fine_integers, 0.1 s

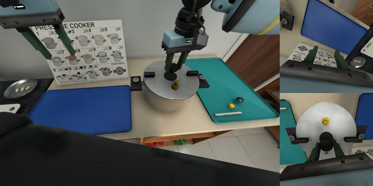R 494 -62 193, 1 0 -100, -42 91 0, 39. L 397 297 271, 0 0 -100, -46 89 0, 56. Base. Camera 178 13 422, 59 11 -80, 18 -98 0
49392,-6163,19284,-6716,30568,-20,3934,39720,29726,27064,-7396,30533,62,5561,0,0,0

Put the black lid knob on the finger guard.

49098,-6215,18384,-6722,30587,-28,2955,39746,29719,27078,-7396,30532,66,5561,3,1,1
